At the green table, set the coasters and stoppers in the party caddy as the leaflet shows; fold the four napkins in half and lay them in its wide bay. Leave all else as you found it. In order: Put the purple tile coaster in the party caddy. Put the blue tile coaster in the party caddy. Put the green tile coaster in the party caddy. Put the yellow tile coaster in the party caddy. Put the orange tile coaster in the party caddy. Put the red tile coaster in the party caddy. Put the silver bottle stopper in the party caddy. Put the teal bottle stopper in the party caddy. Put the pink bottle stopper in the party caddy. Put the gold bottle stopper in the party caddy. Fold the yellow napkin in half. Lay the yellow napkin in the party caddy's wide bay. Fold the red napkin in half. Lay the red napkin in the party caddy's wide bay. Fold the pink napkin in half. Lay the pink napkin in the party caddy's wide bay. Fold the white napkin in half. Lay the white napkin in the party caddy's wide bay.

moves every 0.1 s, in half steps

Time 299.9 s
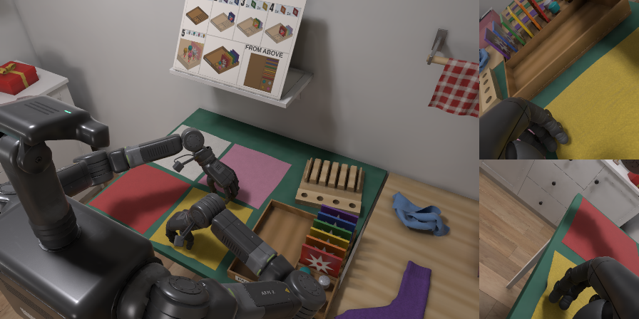C543 R450735416500600500416500554029t515525625i524569626m506569626r490540566l479539559e525702351 L477735460500600500415500553030t514476624i522431626m504431625r488431622l473429609e386689450

Rt500495500i500505500m500504500 Lt501505500i499495499m500495500r500494500l500494500
Rt500494500i500506500m500505500
Li500496500
hold
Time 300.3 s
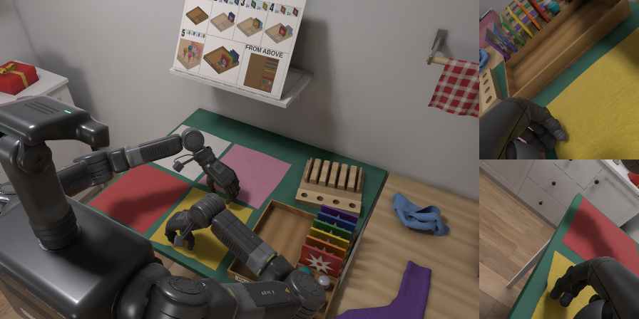C543 R450735416500600500416500554040t515519625i524574626m506574626r490540566l479539559e525702351 L477735460500600500415500553039t515480624i521426625m504426625r488425622l473423609e386689450

hold
Rt500501500i500499500m500499500 Li500499500m500499500
Rt500495500i500504500m500505500 Lt500505500i500495500m500495500r500495500l500495500
Ri500505500
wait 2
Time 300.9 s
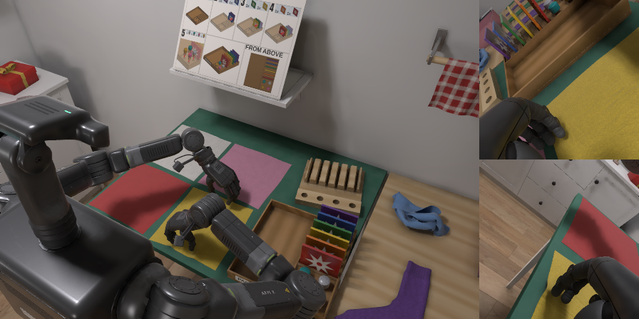C543 R450735416500600500416500554049t515515625i524579626m506579626r490540566l479539559e525702351 L477735460500600500415500553049t514485624i521421625m504421625r488420622l473418609e386689450

hold
Rt500501500i500499500m500499500
Rt500495500i500505500m500505500 Lt501506500i500494500m500495500r500495500l500496500
hold
Rt500495500 Li500496500l500496500
hold
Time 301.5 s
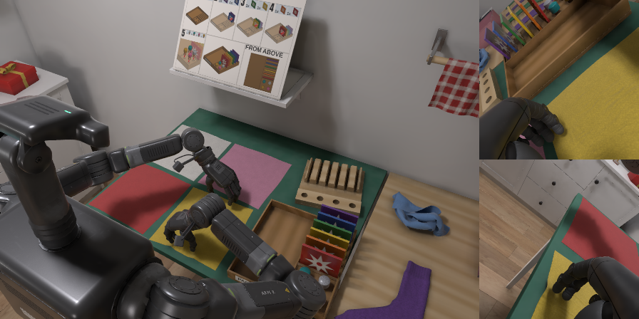C543 R450735416500600500416500554059t515510625i524584626m506584626r490540566l479539559e525702351 L477735460500600500415500553060t515491624i521416625m504416625r488415622l472413609e386689450

hold
Lt500499500i500501500l500501500
Rt500495500i500505500m500505500 Lt500505500i500495500m500495500r500495500l500496499
hold
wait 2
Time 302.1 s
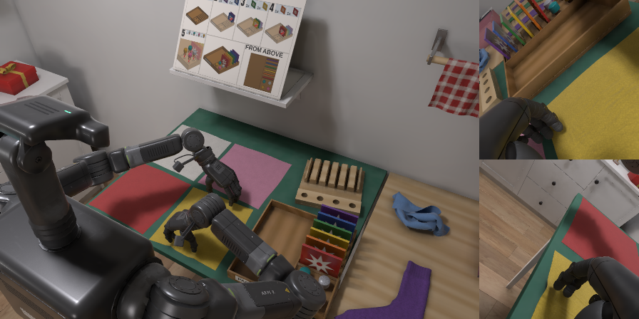C543 R450735416500600500416500554069t515505625i524589626m507589626r490540566l479539559e525702351 L477735460500600500415500553069t515496624i521411625m503412625r488411622l472409608e386689450

hold
Rt500499500i500501500m500501500 Lt500499500i500501500m501500500r500501500l500501500
Rt500494500i500506500m500506500 Lt500504500i500495500m501495500r500495500l500496499
Lt500505500m500494500l500495498
Li500495500
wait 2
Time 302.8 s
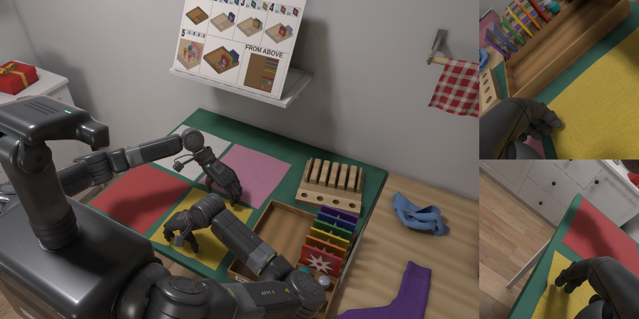C543 R450735416500600500416500554081t515499625i524595626m507595626r490540566l479539559e525702351 L477735460500600500415500553079t515500624i521406625m504406625r488406622l472405607e386689450

Rt500499500i500502500m500502500 Lt500499500i500501500m500501500l500501501
Rt500498500m500503500 Lt500503500i500498500m500497500r500497500l500498499
hold
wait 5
R502500501500498500500 L496500498498500499500
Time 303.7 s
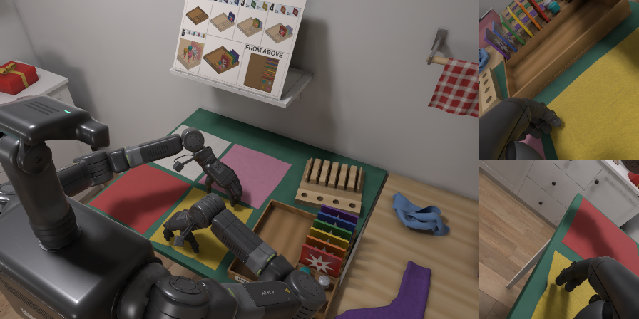C543 R450735416500600500416500554085t514497625i524596626m507597626r490540566l479539559e525702351 L477735460500600500415500553085t515503624i521404625m504403625r487403622l472403606e386689450

R504504502502496501500 L492504498498498499500
R505506503502494501500 L487510499498496499500
R505510503502494501500 L487512499498496499500
R504510502 L492512498
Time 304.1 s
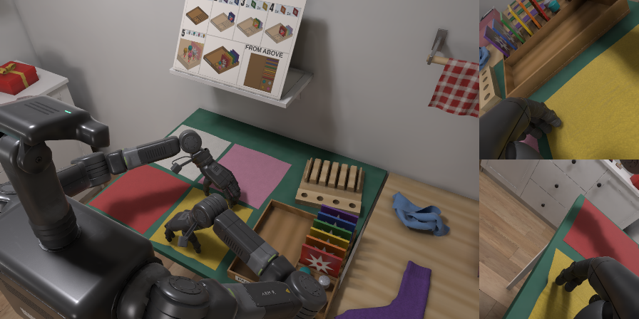C543 R451737416500600501414499550085t514497625i524596626m507597626r490540566l479539559e526701351 L476737460500600499414501552085t515503624i521404625m504403625r487403622l472403606e384691449

R501510498 L496510498
R501508498 L498508499
L501504498
R501504498 L501504498500498500500
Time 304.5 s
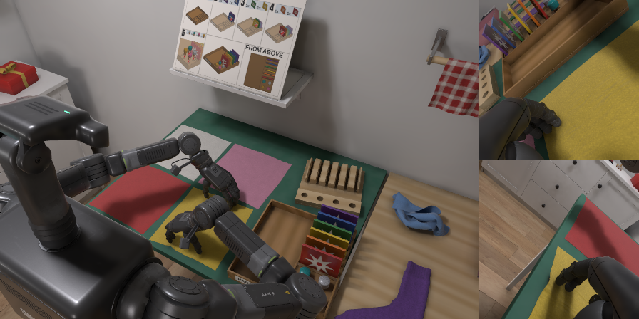C543 R451738416499600501413499550085t515497625i524596626m507597625r490540566l479539559e526702350 L475738460501600499414501551084t515503624i521404625m504403625r487403622l472403606e384692449

Rt501500500
L498502499
Rm499500500 Lt500499501
Rt500502500i500499500m499498500 Lt500497501i500501500m500501501r500501500l500501501
Rt500510501i499496500m499495500r500500499l500500499
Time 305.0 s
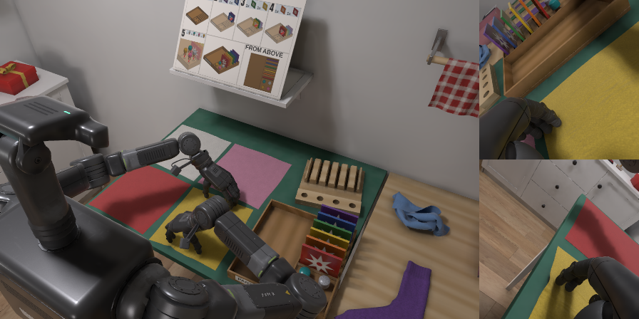C543 R451738416499600501413499550084t515497624i524596626m506597625r490540566l479539559e526702350 L475738460501600499414502551084t515503624i521404625m504404625r487403622l472403606e384692449

Rt501521501i499490501m500489500r500500497l500500497 Ll500503501
Rt501529500i499487501m500485500 Lt500492501i500504501m500503500r500506500l500505502
Rt501523500i500491501m500488500r500500497 Lt500485501i499507501m500504500
Rt501514500i500494500m500496500r500500497l501501498 Lt501483501i499508501m500505500
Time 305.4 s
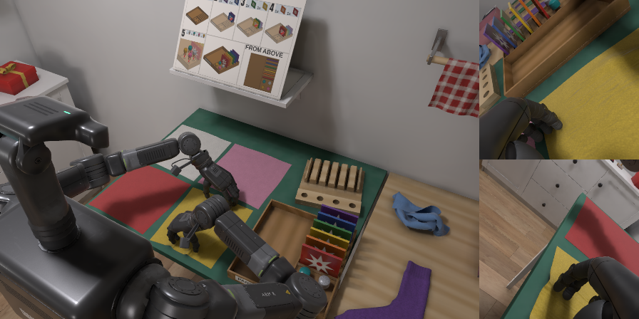C543 R452738416500600501414500550058t515512626i523586627m506583625r490540563l479540556e526702350 L475738460501600499414501551076t515499625i521410626m504405625r488409622l472407608e384692449

Rt501507499i500497499l501500498 Lt501480500i500508500m500506500r500502500l500502501
Rt501502499i500500499m500502500r500500499l501500499 Lt501472498i500512499m500509499r500503500l500502501
R498506499501500503500t500496499i500503499m500505500r500500502l500500502 Lt501472497i500512499m500509499r500504500l501504501
Rt500492499i501505499m500507500r500499503l500500503 Lt501478497i500509499m500509500r500507500l501507501
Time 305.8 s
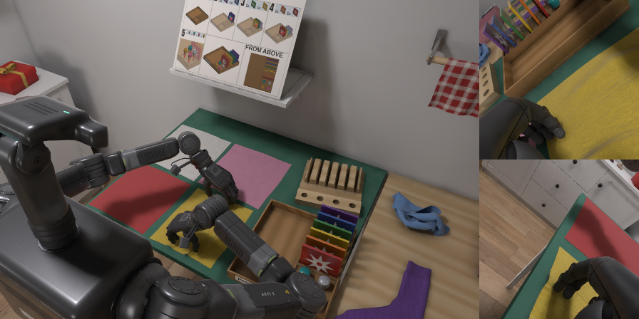C543 R451738417499600501413499550062t515510624i523586625m506586625r490540562l479540556e526702351 L475738460500600499414501551043t515477624i521423625m504415624r488413622l473411609e384692449

R499506497t500496500i501502500m500502500r500500502l500500503 Lt500512500i500493500m500501501r500502500l500502500
Rt500495500i500501500m500501500r500500502 Lt500525501i500486500m500495501r500497500l500499500
Rt500497500i500497500m500497500r500500502l500500502 Lt499514501i501494500m500503500r500505500l500502500
Rt501497500r500500502 L496504500500500500500t500514500i500498500m499500500r500501500l500501500
